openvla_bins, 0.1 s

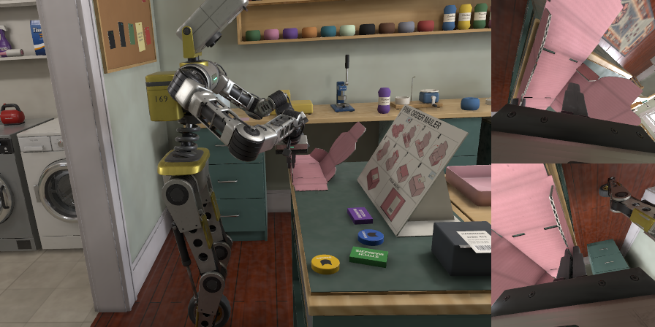R 167 4 1517, 7 72 69, -100 4 7, 3. L 235 -72 1609, 53 85 2, 84 -53 15, 0. Base. Camera 1375, -5 -95 -30

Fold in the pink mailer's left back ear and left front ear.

128 128 128 128 128 128 0 111 126 140 118 124 147 0 128 128 128
